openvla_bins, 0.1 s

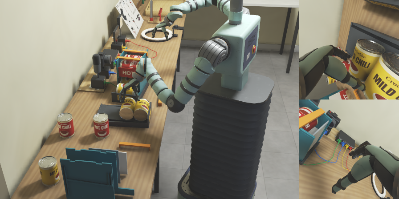R 67 -389 2326, 1 85 53, -88 -25 41, 81, tips 13 -10 103, 18 89 104, 3 90 105. L -104 2 1988, 7 100 -2, 98 -7 -17, 76, tips 13 6 105, 17 -81 107, 4 -84 106. Base. Camera 1177, -1 -85 -53

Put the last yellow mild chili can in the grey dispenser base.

128 128 128 128 128 128 255 128 128 128 128 128 128 128 128 128 127 125 127 128 128 128 242 128 128 128 128 128 128 128 128 128 128 128 128
